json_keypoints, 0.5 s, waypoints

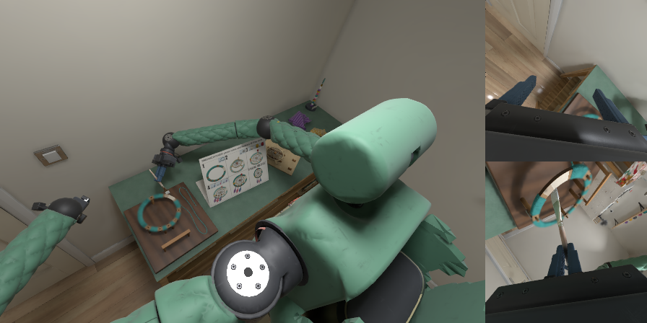R 708 204 194, -62 68 -39, -78 -47 42, 8. L 669 541 257, 49 7 -87, 50 -84 21, 110. Base. Camera 62 371 1130, 43 -49 -76, -61 -78 16
{"right": {"points": [782.9, 122.9, 240.8, 719.0, 210.9, 188.1, 697.6, 198.1, 199.8]}, "left": {"points": [610.6, 533.4, 362.0, 701.4, 486.9, 271.4, 636.5, 596.0, 243.5]}, "base": [0.0, 0.0, 0.000]}

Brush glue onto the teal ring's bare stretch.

{"right": {"points": [772.9, 113.8, 229.6, 705.5, 198.1, 176.2, 690.0, 188.7, 184.7]}, "left": {"points": [610.0, 532.5, 362.7, 700.8, 486.0, 272.0, 635.9, 595.2, 244.4]}, "base": [0.1, 0.1, 0.000]}
